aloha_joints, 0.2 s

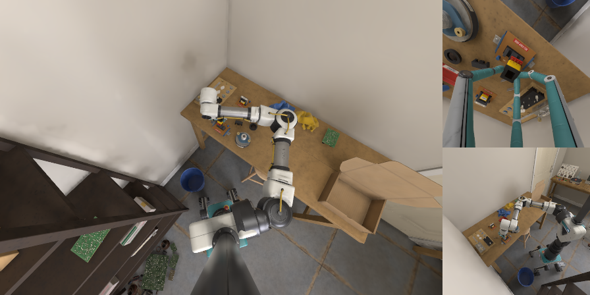R joints 100 32 -91 103 80 -98 27, 659 -135 104, 17 -19 -97, 73 68 -1, 23, tips 0 -37 201, 6 5 199, -6 6 199. Torso joints 263. Base. Head -14 69. Camera 133 -20 961, 35 -9 -93, -25 -97 0
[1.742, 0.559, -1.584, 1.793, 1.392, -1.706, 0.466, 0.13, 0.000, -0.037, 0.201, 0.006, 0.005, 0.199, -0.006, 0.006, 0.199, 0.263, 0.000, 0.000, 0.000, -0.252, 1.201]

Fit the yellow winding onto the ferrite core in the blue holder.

[1.742, 0.582, -1.583, 1.826, 1.387, -1.729, 0.569, 0.05, 0.000, -0.012, 0.195, 0.001, -0.012, 0.194, 0.000, -0.012, 0.193, 0.263, 0.000, 0.000, 0.000, -0.252, 1.201]
